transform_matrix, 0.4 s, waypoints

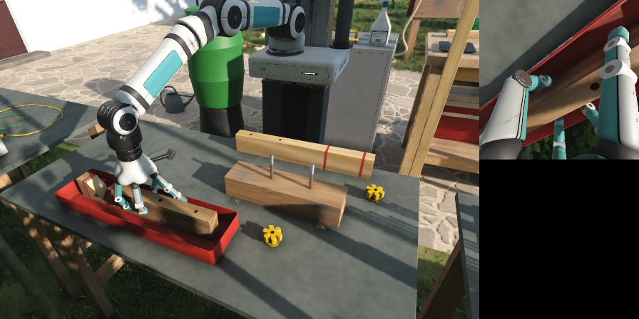R 774 -134 53, 0 0 -100, 100 3 0, 52, tips 0 -34 147, 104 -34 137, 20 28 147, -20 28 147, -103 -34 137. Base. Camera 1178 403 584, -72 -41 -56, -46 89 -6
matrix: -0.035 0.999 -0.001 0.774 0.999 0.035 0.003 -0.134 0.004 0.000 -1.000 0.053; gripper: 0.052; thumb: 0.000 -0.034 0.147; index: 0.104 -0.034 0.137; middle: 0.020 0.028 0.147; ring: -0.020 0.028 0.147; little: -0.103 -0.034 0.137
base: 0.000 0.000 0.000

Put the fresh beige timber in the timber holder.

matrix: -0.035 0.999 -0.001 0.775 0.999 0.035 0.003 -0.134 0.003 -0.001 -1.000 0.059; thumb: 0.000 -0.034 0.146; index: 0.113 -0.037 0.129; little: -0.112 -0.037 0.129
